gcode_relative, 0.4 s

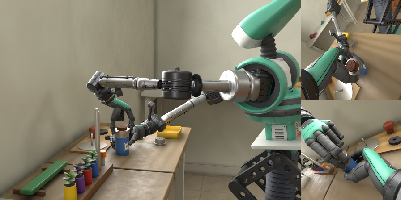R 538 297 907, -24 94 -25, 97 25 0, 47, tips 15 14 125, 21 76 126, 5 77 125, -12 77 122, -27 73 109. L 536 300 962, 0 0 -100, 31 95 0, 67, tips 14 -6 124, 24 -88 125, 6 -88 126, -10 -40 66, -21 -39 59. Base. Camera -210 1548 1364, 44 -88 -19, -89 -45 0

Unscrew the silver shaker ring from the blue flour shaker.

T1 G91 G1 X0.0 Y0.0 Z0.0 A0.0 B0.0 C0.0 S32.4
T2 G91 G1 X0.0 Y-0.6 Z-0.6 A-0.2 B-0.5 C-36.7 S66.8
